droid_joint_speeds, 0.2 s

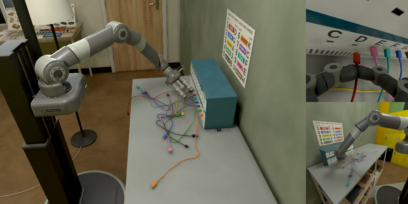R joints -41 73 0 66 127 -65 17, 742 312 67, 64 -47 -61, -16 -85 50, 0, tips 0 -11 159, 30 94 176, 0 8 161, -30 95 177. Torso joints 890. Base. Camera 510 -1015 893, 0 83 -55, 100 -4 -5

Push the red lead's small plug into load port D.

[-0.15, 0.39, -0.04, -0.55, 0.25, -0.74, -0.28, 1.00, 0.000, 0.015, -0.010, 0.000, 0.000, 0.000, 0.000, -0.020, -0.020, 0.000, 0.000, 0.000, 0.000, 0.000, 0.000, 0.00]
